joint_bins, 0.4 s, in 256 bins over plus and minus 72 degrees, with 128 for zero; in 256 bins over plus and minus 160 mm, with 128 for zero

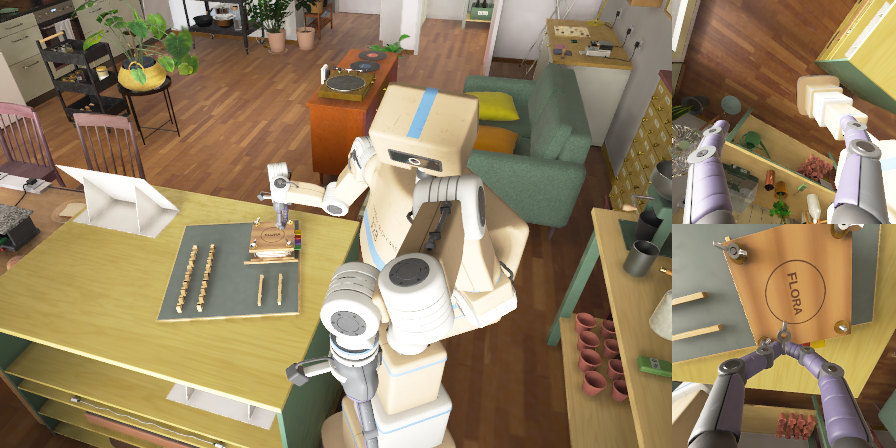R joints 6 28 29 80 65 -113 23, 235 -605 145, 0 0 -100, -51 -86 0, 0, tips 0 -8 146, 0 7 147. L joints 157 1 126 76 85 72 -57, 340 425 615, 0 0 -100, 0 -100 0, 126, tips 0 75 146, 0 -74 147. Torso joints 747. Base. Camera 466 748 1241, -24 -74 -63, -95 32 -1

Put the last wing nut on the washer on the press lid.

128 128 128 128 128 128 128 0 128 128 128 128 128 128 128 128 127 129 128 128 128 255 128 128 128 128 128 128 128 142 140 117
